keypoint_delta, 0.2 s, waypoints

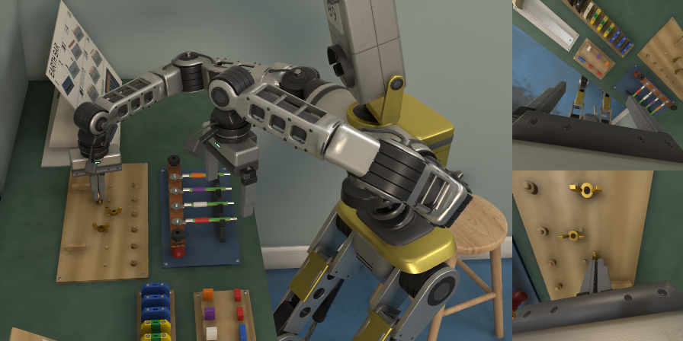R -322 1130 1462, 0 100 0, -95 0 -30, 3. L -13 840 1108, 0 100 0, -54 0 84, 110. Base. Camera 1152, 2 58 81, 100 -4 0

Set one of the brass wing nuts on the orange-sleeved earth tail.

R500496500496501499504501501 B500500500
